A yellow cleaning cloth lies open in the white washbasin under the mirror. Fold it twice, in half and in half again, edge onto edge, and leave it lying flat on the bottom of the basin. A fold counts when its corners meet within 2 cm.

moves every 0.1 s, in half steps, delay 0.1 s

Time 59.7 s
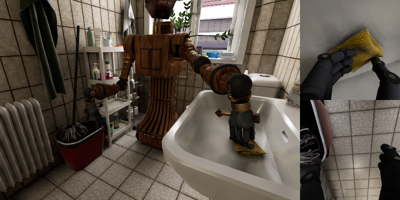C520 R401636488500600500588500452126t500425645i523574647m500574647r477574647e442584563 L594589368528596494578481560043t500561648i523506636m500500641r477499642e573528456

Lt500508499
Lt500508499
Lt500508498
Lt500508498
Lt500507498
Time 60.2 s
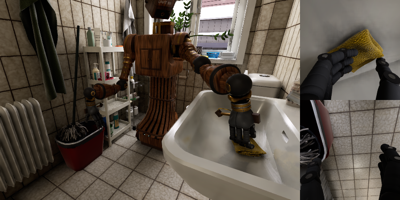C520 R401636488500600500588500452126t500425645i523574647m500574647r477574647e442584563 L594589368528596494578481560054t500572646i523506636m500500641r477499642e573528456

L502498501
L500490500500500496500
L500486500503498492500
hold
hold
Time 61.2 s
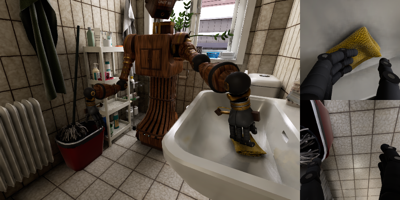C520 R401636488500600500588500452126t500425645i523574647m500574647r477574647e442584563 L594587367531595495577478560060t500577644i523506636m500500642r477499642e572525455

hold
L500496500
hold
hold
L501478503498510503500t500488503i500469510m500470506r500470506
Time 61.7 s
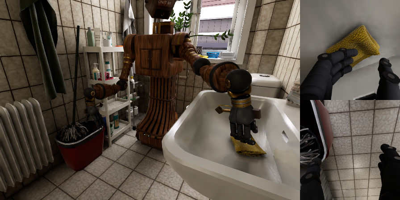C520 R401636488500600500588500452126t500425645i523574647m500574647r477574647e442584563 L594585368530595494577480560060t500577644i523506636m500500642r477499642e574530457

L500458507495524504500t500484501i500446512m500449506r500450506
L503452514496538502500i500451509r500453504
L503456514499548497500t500489498i500467503r500471500
L504462512501554494500i500479498m500483498r500483498
L504470512503556492500
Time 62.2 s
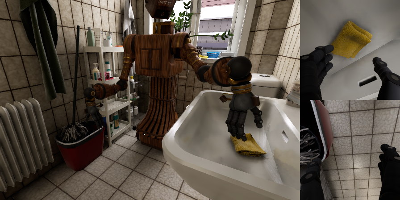C520 R401636488500600500588500452126t500425645i523574647m500574647r477574647e442584563 L594575370526595482593481532092t500560646i523454648m500451648r477451648e583540462

L506476513503556488500
L507482511504550486500
L503492507504530493500
L501498503501510498500
L500498500
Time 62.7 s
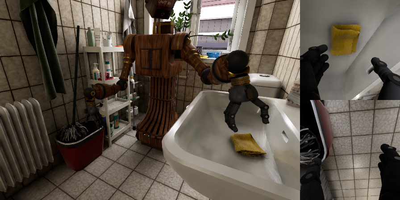C520 R401636488500600500588500452126t500425645i523574647m500574647r477574647e442584563 L595570372525593475596472492097t500558645i523444646m500444647r477444647e591545467

hold
hold
hold
L502516485500502514500t500498500i500502500m500502500r500502500
L506532471499504528500
L507540469499504532500t500499500
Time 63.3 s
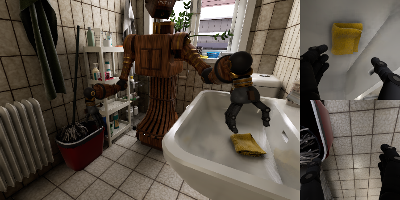C520 R401636488500600500588500452126t500425645i523574647m500574647r477574647e442584563 L596574369515595474598482491094t500556645i523445646m500445647r477445647e592543466

L506542471501504529500
L506542475506502525500
L504542482508502521500
L503536488505502515500
L503530495504502509500
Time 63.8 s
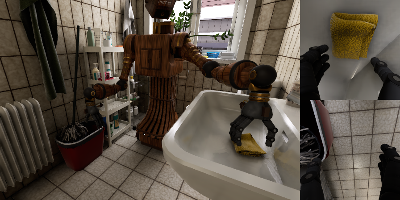C520 R401636488500600500588500452126t500425645i523574647m500574647r477574647e442584563 L597585363492597478599505488094t500556645i523445646m500445647r477445647e589532460

L501524498
L500518500
L500512500
hold
hold
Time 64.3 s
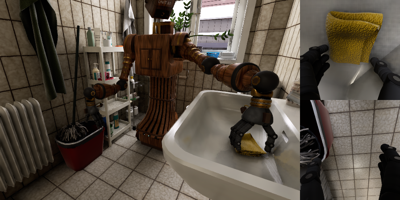C520 R401636488500600500588500452126t500425645i523574647m500574647r477574647e442584563 L597588363491597479599506488093t500556645i523445646m500445647r477445647e587529459

Lt500499500m500502500r500502500
Lt500485500
hold
hold
Lt500493499
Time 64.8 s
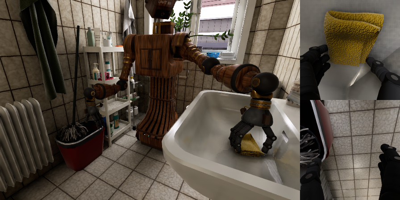C520 R401636488500600500588500452126t500425645i523574647m500574647r477574647e442584563 L597590363491597479599506488080t500545645i523445646m500447647r477447647e587529459

Lt500496499
hold
hold
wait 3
L500498500499500497500t500513501i500504500m500502500r500502500
L500496500499498494500t500516501i500501500m500499500r500499500
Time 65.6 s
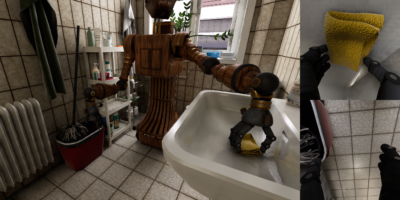C520 R401636488500600500588500452126t500425645i523574647m500574647r477574647e442584563 L597590363491597479599507488075t500540644i523445646m500447647r477447647e587529459

L499496502500498493500t500514501m500499500r500499500
L499496502499500490500m500499500r500499500
L499496502499500490500t500504500
L499494502499498490500
L502492501497498489500t500501500
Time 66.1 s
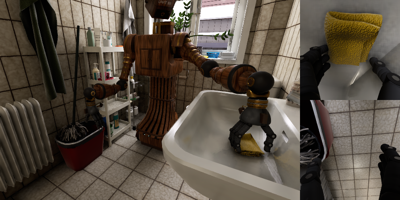C520 R401636488500600500588500452126t500425645i523574647m500574647r477574647e442584563 L597589363499598478599499489090t500554645i523447646m500447647r477447647e587534461

L499494502497498489500
L499496502499498490500
L500498500500500493500
hold
hold
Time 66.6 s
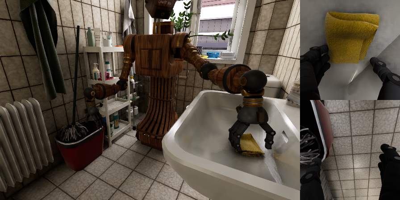C520 R401636488500600500588500452126t500425645i523574647m500574647r477574647e442584563 L597588363508597477599490490091t500555645i523447646m500447647r477447647e586537462

L499498502
hold
hold
L503500499t500496500i500504500m500504500r500503500
Lr500504500
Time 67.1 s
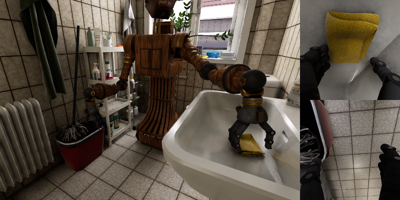C520 R401636488500600500588500452126t500425645i523574647m500574647r477574647e442584563 L597588363508597477599490490090t500555645i523447646m500447647r477447647e586537462

L504500500t500498500i500501500m500499500r500499500
L504500500t500493500i500504500m500503500r500503500
Lt500499500i500502500m500502500
L503500499t500495500i500504500m500504500r500504500
Lt500486499i500509500m500509500r500508500
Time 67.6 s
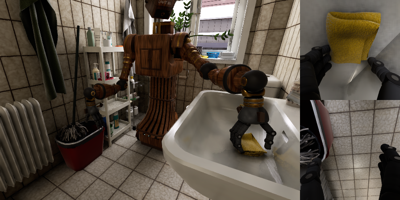C520 R401636488500600500588500452126t500425645i523574647m500574647r477574647e442584563 L598588363508597477599490490082t500550645i523451646m500450647r477450647e586536462

Lt500498500i500503500m500502500r500501500
Lt500504500i500498500m500498500r500499500
Lm500496500
Lt500505500
hold
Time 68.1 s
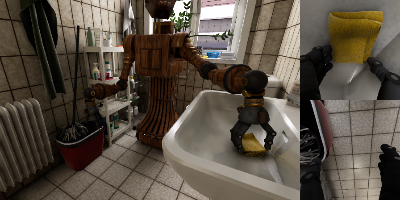C520 R401636488500600500588500452126t500425645i523574647m500574647r477574647e442584563 L598588363508597477599490490080t500550645i523452646m500452647r477452647e586536461

L500498500
L497494501
L497492501
L497490501
L496486502501500498500
L494482501500498496500
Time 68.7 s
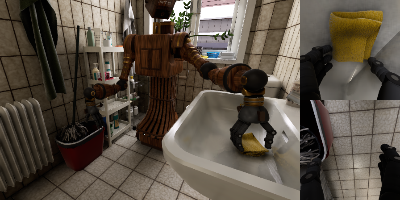C520 R401636488500600500588500452126t500425645i523574647m500574647r477574647e442584563 L597586363508597477599490490081t500550645i523452646m500452647r477452647e586536461

L492478502498498492500
L491472506498500492500
L492466514499500494500
L493460519498500496500
L495458527497500498500
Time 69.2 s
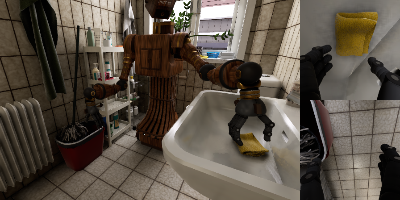C520 R401636488500600500588500452126t500425645i523574647m500574647r477574647e442584563 L595579365514596476598484491081t500550645i523452646m500452647r477452647e588540463

L497456538496500500500
L500458545496500500500
L500474531497500501500
hold
L500500500
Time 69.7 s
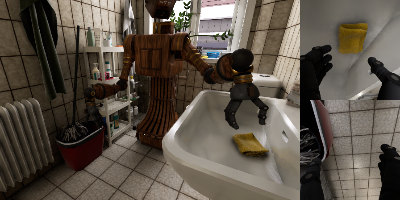C520 R401636488500600500588500452126t500425645i523574647m500574647r477574647e442584563 L595569373515595472598482491081t500550645i523452646m500452647r477452647e596545469

L500500500
L499494506t500504500i500496500m500496500r500496500
L490472527496500502500t500512500i500488500m500488500r500488500
L484448549494502506500t500515500i500485500m500485500r500485500
L481438561494502506500t500514500
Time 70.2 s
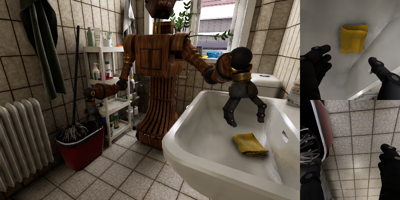C520 R401637488500600500588500452126t500425645i523574647m500574647r477574647e442584563 L593565377513595471598483491093t500556645i523445647m500445647r477445647e602545472

L479438564494500506500
L477440563494502506500
L480442558494502506500t500501500
L488464535
L495488511
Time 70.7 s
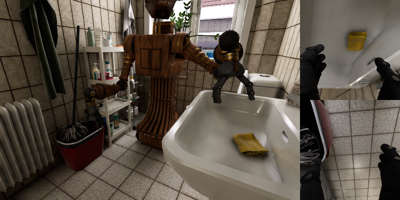C520 R401636488500600500588500452126t500425645i523574647m500574647r477574647e442584563 L587550392509593464599487491112t500566645i523437647m500436647r477437647e615541478

hold
L500500500
hold
hold
hold
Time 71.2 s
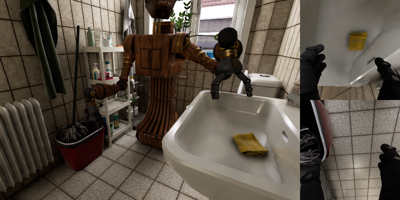C520 R401636488500600500588500452126t500425645i523574647m500574647r477574647e442584563 L587549394508593464599488491112t500566645i523436647m500436647r477437647e616540478

hold
hold
hold
hold
hold
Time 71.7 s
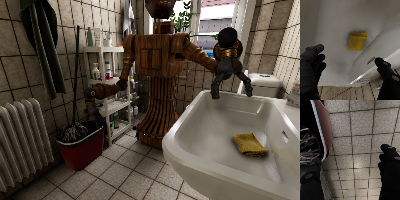C520 R401636488500600500588500452126t500425645i523574647m500574647r477574647e442584563 L587549394508593465599488491112t500566645i523436647m500436647r477437647e616540478

hold
hold
hold
hold
hold
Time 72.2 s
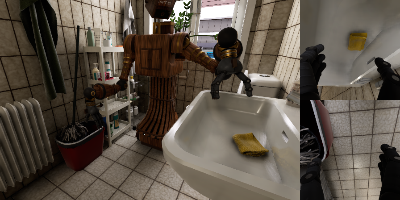C520 R401636488500600500588500452126t500425645i523574647m500574647r477574647e442584563 L587549394508593465599488491112t500566645i523436647m500436647r477437647e616540478

done
